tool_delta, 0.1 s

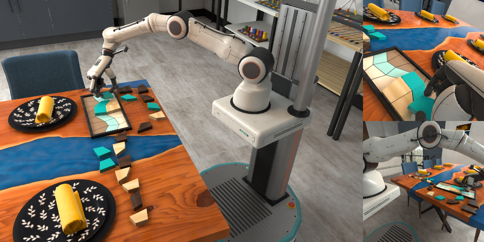R -372 751 1299, 19 96 -18, -70 0 -72, 23, tips 24 36 155, 24 96 157, 9 64 90, -14 60 80, -31 60 72. Base. Camera 798, 0 57 82, 100 0 0

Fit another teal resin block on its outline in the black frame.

R478505499496498510485t501508497i501492497m500500500r500500500l501499501 B500500500
